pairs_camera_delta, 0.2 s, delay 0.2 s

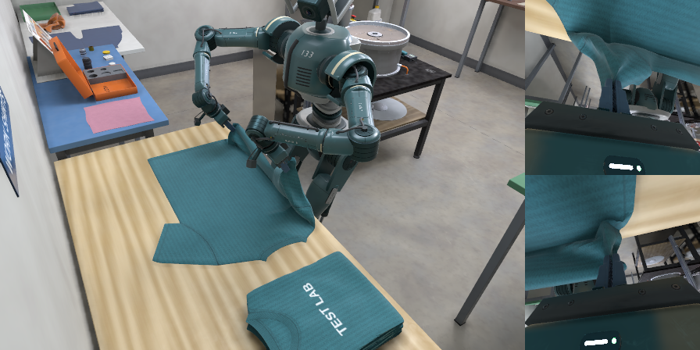R -133 -200 1665, 50 47 73, -49 -54 69, 3. L 74 -25 1290, 42 54 73, -49 -54 68, 3. Base. Camera 1751, 2 -79 -61

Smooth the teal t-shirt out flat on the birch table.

R: position x=+26 y=-9 z=+12 rotation rx=+0.1 ry=+0.1 rz=-0.1 grip=-2 | L: position x=+26 y=-8 z=+11 rotation rx=+0.1 ry=+0.1 rz=-0.1 grip=-3 | base forward=+29 left=+0 turn_left=+0.0
